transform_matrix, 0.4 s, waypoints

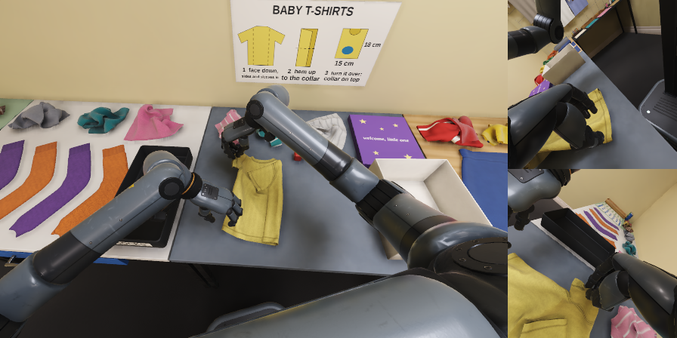R 587 -78 133, 0 0 -100, 30 96 0, 0, tips 17 42 121, 24 57 124, 6 55 124, -13 51 121. L 391 6 100, -1 0 -100, 30 95 -1, 36, tips 17 -21 123, 26 -73 125, 6 -73 125, -15 -73 121. Base. Head -14 53. Camera 123 -18 663, 59 -15 -79, -25 -97 0
right matrix: -0.955 0.296 0.000 0.587 0.296 0.955 -0.004 -0.078 -0.001 -0.004 -1.000 0.133; gripper: 0.000; thumb: 0.017 0.042 0.121; index: 0.024 0.057 0.124; middle: 0.006 0.055 0.124; ring: -0.013 0.051 0.121
left matrix: -0.953 0.304 -0.013 0.391 0.304 0.953 -0.002 0.006 0.012 -0.006 -1.000 0.100; gripper: 0.036; thumb: 0.017 -0.021 0.123; index: 0.026 -0.073 0.125; middle: 0.006 -0.073 0.125; ring: -0.015 -0.073 0.121
base: 0.000 0.000 0.000
head: -0.248 0.918

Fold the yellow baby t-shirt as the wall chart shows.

right matrix: -0.956 0.293 0.003 0.587 0.293 0.956 -0.013 -0.078 -0.007 -0.012 -1.000 0.133; thumb: 0.021 0.068 0.108; index: 0.023 0.039 0.117; middle: 0.006 0.047 0.120; ring: -0.013 0.052 0.121
left matrix: -0.953 0.304 -0.003 0.416 0.304 0.953 -0.005 0.001 0.001 -0.005 -1.000 0.066; thumb: 0.017 -0.020 0.123; middle: 0.006 -0.072 0.124; ring: -0.015 -0.074 0.121
base: 0.000 0.000 -0.001
